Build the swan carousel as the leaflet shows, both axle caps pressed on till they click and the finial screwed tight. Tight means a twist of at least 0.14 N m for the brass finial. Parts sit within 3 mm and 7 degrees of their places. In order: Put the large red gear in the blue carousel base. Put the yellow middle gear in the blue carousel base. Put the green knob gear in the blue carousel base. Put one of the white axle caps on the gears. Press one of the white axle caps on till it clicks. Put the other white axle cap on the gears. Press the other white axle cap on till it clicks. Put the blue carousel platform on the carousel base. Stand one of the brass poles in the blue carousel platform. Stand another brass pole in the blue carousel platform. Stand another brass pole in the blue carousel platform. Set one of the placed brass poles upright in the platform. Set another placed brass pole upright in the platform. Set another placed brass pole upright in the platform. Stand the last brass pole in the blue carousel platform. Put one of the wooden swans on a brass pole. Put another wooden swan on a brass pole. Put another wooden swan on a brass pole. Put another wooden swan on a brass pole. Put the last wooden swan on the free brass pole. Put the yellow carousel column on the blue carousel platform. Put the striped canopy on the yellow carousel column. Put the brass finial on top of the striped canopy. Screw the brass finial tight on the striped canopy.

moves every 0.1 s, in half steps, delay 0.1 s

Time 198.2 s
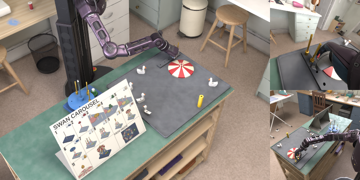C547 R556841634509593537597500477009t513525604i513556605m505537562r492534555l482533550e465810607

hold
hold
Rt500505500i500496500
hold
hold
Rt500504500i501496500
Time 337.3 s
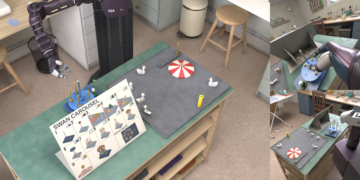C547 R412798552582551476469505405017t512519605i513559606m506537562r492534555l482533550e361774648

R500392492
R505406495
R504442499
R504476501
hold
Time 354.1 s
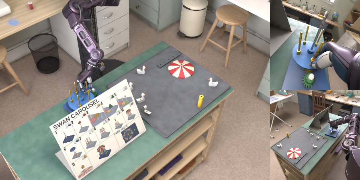C547 R435829548514593467411497455003t513527605i514549606m506538554r492536548l482535544e418752621

hold
hold
R502500502
R502502502
R502502502
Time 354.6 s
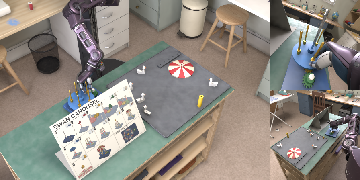C547 R435830548514593467411497455003t513527605i514549606m506538554r492536548l482535544e418753620

hold
hold
Rt501507498i501492497
Rt500502499i500497499
Rt500499500i500501500
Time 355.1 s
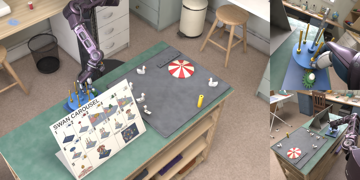C547 R435830548514593467411497455004t513527605i514549606m506538554r492536548l482535544e418753620

Rt500497500i500503500
Rt500496500i500505500
Rt500491499i499511499m500500503r500500502l500499502
Rt500495499i499508499m500499506r500500503l500499503
Rt500498500m500500504r500499503l500500503
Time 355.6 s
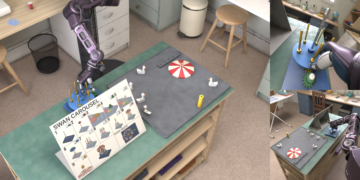C547 R435830548514593467411497455012t513522605i513555606m506538554r492536548l482534544e418753620

Rm500500505r500497504l500500502
Ri500499500r500498503
Rm499499503r500499503l500500501
Rm499500501r500501502l501499502
Rm500500501l501499502
Rm500500501r500500501l500500501
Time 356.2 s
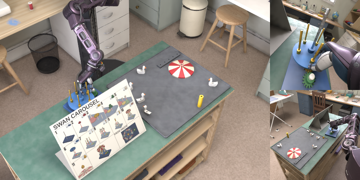C547 R435830548514593467411497455015t513520605i513559605m505537562r492534555l482533549e418753620

Rl500500501
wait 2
R500478508t500499500i500501500
R499462518500498500500
R509458535502492502500e476476523
R523470546507482503500
R536484548509474504500
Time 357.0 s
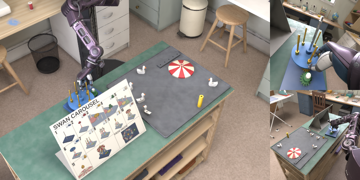C547 R435825551514594468412497453017t513519605i513560605m505536562r492533555l482533550e415749623

R541496545512466508500
R542500541512462510500
R539502535512462510500
R539502533512464510500
R539502531512464510500
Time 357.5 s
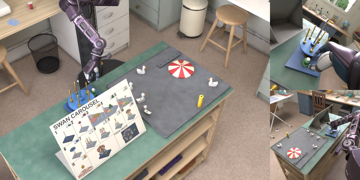C547 R444823562515597481428497431017t513519605i513560605m505537562r492533555l482533550e414744626

R538500529510462510500
R538500527508462511500e506492499
R539500525509462513500e507494497
R539502523509464513500
R539502523507464513500
